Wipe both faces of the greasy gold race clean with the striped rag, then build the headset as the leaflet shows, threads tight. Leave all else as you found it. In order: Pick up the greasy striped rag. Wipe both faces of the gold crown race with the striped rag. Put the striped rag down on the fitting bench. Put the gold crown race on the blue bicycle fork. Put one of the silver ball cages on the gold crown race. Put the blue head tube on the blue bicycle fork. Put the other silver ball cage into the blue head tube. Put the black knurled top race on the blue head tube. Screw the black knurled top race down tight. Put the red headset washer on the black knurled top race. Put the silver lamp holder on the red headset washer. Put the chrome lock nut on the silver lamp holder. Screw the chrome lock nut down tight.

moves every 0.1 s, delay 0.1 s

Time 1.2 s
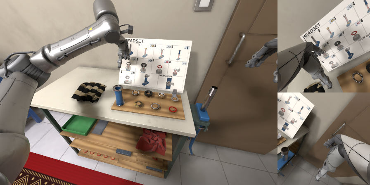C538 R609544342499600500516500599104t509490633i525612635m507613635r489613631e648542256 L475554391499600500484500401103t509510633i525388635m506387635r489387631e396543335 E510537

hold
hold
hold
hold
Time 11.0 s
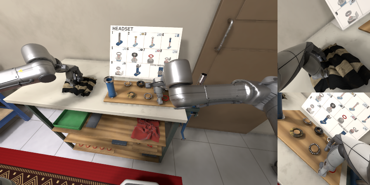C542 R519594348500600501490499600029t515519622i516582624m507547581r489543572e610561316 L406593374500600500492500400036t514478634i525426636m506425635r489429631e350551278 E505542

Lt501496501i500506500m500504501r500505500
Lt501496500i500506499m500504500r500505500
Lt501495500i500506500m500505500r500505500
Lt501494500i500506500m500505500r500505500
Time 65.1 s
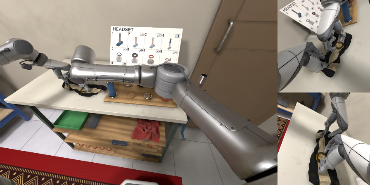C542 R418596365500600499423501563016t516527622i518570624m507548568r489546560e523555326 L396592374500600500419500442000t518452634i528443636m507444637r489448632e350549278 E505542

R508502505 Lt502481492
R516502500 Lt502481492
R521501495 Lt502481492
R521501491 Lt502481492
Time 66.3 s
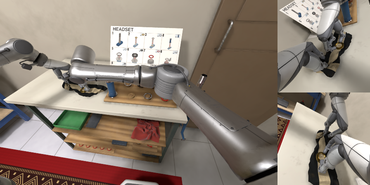C542 R417596365500600499423501563016t516527622i518570624m507548568r489546560e522555325 L396592374500600500419500442000t518452634i528443636m507444637r489448632e350549278 E505542

R508501505 Lt502481492
R517501500 Lt502481492
R521501495 Lt502481492
R521502491 Lt502481492
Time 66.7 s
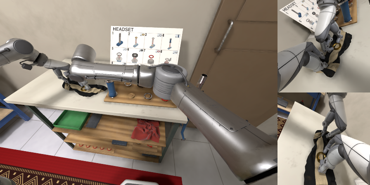C542 R420596367500600500423500563016t516528622i518570624m507548568r489546560e527556327 L396592374500600500419500442000t518452634i528443636m507444637r489448632e350549278 E505542

R514502489 Lt502481492
R505501490 Lt502481492
R494502494 Lt502481492
R486502498 Lt502481492
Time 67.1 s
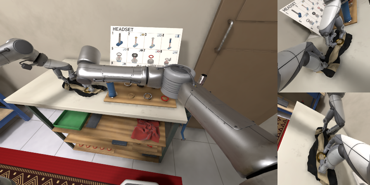C542 R424596364500600500423500563016t516528622i518570624m507548568r489546560e531557328 L396592374500600500419500442000t518452634i528443636m507444637r489448632e350549278 E505542

R482501503 Lt502481492
R481501508 Lt502481492
R488502510 Lt502481492
R497501508 Lt502481492
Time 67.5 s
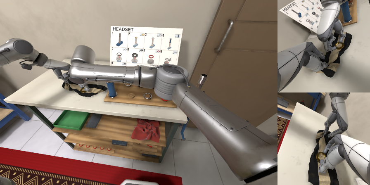C542 R418596365500600499423501563016t516527622i518570624m507548568r489546560e523556326 L396592374500600500419500442000t518452634i528443636m507444637r489448632e350549278 E505542

R508501504 Lt502481492
R516501501 Lt502481492
R521501496 Lt502481492
R521501491 Lt502481492
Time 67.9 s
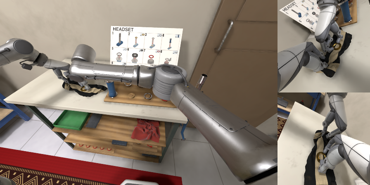C542 R420596367500600500423500563016t516528622i518570624m507548568r489546560e527556327 L396592374500600500419500442000t518452634i528443636m507444637r489448632e350549278 E505542

R514502489 Lt502481492
R506502490 Lt502481492
R495502494 Lt502481492
R486501498 Lt502481492
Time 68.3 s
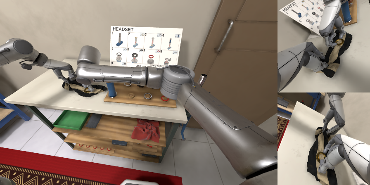C542 R424596364500600500423500563016t516528622i518570624m507548568r489546560e531558328 L396592374500600500419500442000t518452634i528443636m507444637r489448632e350549278 E505542

R481501503 Lt502481492
R481502507 Lt502481492
R488501509 Lt502481492
R497501509 Lt502481492
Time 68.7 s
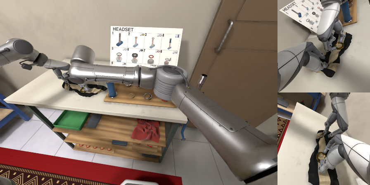C542 R417596366500600499423501563016t516528622i518570624m507548568r489546560e521556325 L396592374500600500419500442000t518452634i528443636m507444637r489448632e350549278 E505542

R508501505 Lt502481492
R517501501 Lt502481492
R522501495 Lt502481492
R521502491 Lt502481492
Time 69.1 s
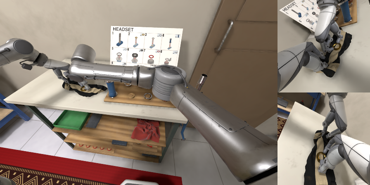C542 R420596367500600500423500563016t516528622i518570624m507548568r489546560e527557327 L396592374500600500419500442000t518452634i528443636m507444637r489448632e350549278 E505542

R514502489 Lt502481492
R506501490 Lt502481492
R495501494 Lt502481492
R486501499 Lt502481492
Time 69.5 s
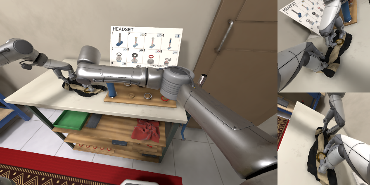C542 R424596363500600500423500563016t516528622i518570624m507548568r489546560e530558328 L396592374500600500419500442000t518452634i528443636m507444637r489448632e350549278 E505542

R481501503 Lt502481492
R481501507 Lt502481492
R488501509 Lt502481492
R497501509 Lt502481492
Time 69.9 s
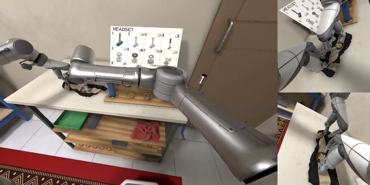C542 R418596365500600499423501563016t516528622i518570624m507548568r489546560e523557326 L396592374500600500419500442000t518452634i528443636m507444637r489448632e350549278 E505542

R508501505 Lt502481492
R517501500 Lt502481492
R522501495 Lt502481492
R522502491 Lt502481492
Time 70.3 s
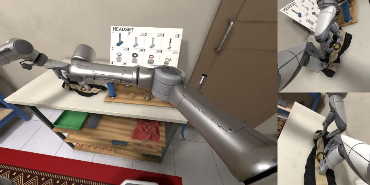C542 R419596367500600500423500563016t516528622i518570624m507548568r489546560e524557326 L396592374500600500419500442000t518452634i528443636m507444637r489448632e351549278 E505542

R515502489 Lt502481492
R506501490 Lt502481492
R494501493 Lt502481492
R485501498 Lt502481492
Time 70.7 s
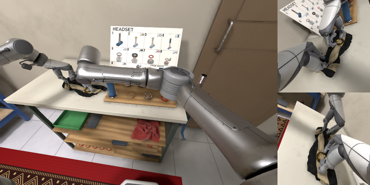C542 R424596364500600500423500563016t516528622i518570624m507548568r489546560e530559328 L396592374500600500419500442000t518452634i528443636m507444637r489448632e350549278 E505542

R481501503 Lt502481492
R482501508 Lt502481492
R489501509 Lt502481492
R497502508t501510498i502489496 Lt502481492
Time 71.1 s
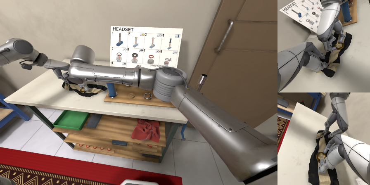C542 R418596365500600499423501563016t516528622i518570624m507548568r489546560e523558325 L396592374500600500419500442000t518452634i528443636m507444637r489448632e350549278 E505542

R508501505 Lt502481492
R517501500 Lt502481492
R517502499 Lt502481492
Lt502481492
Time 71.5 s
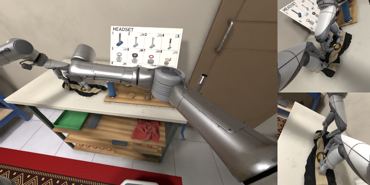C542 R419596367500600499423500563015t516528622i518570624m507548568r489546560e524558326 L396592374500600500419500442000t518452634i528443636m507444637r489448632e351549278 E505542

R503502499t501510498i502488495 Lt502481492
Lt502481492
Lt502481492
Lt502481492
